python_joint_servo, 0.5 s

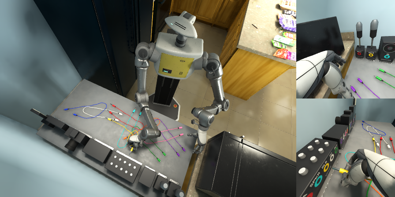R joints 28 0 -22 78 -25 -101 141, 681 -189 56, 53 7 -84, -25 -94 -24, 0, tips 18 42 121, 19 64 123, 7 49 68, -11 46 60. L joints 18 36 -27 130 14 -91 79, 580 220 193, 16 -34 -93, -91 -42 0, 104, tips 9 10 133, 25 -112 135, 6 -113 135, -11 -113 131. Torso joints 827. Base. Camera 844 -83 1229, -47 -6 -88, -19 98 4
right.servo_j([0.491, -0.004, -0.379, 1.369, -0.429, -1.771, 2.462])
right.gripper.move(0.000)
right.move_thumb(0.018, 0.042, 0.121)
right.move_index(0.019, 0.064, 0.123)
right.move_middle(0.007, 0.049, 0.068)
right.move_ring(-0.011, 0.046, 0.060)
left.servo_j([0.313, 0.621, -0.476, 2.274, 0.251, -1.596, 1.370])
left.gripper.move(0.104)
left.move_thumb(0.009, 0.010, 0.133)
left.move_index(0.025, -0.112, 0.135)
left.move_middle(0.006, -0.113, 0.135)
left.move_ring(-0.011, -0.113, 0.131)
torso.move(0.827)
base.move(0.000, 0.000, 0.000)

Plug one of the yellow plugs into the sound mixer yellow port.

right.servo_j([0.510, 0.002, -0.371, 1.303, -0.416, -1.713, 2.479])
right.move_thumb(0.017, 0.070, 0.105)
right.move_index(0.026, 0.030, 0.100)
right.move_middle(0.007, 0.049, 0.066)
right.move_ring(-0.011, 0.047, 0.059)
left.servo_j([0.312, 0.621, -0.475, 2.273, 0.252, -1.594, 1.370])
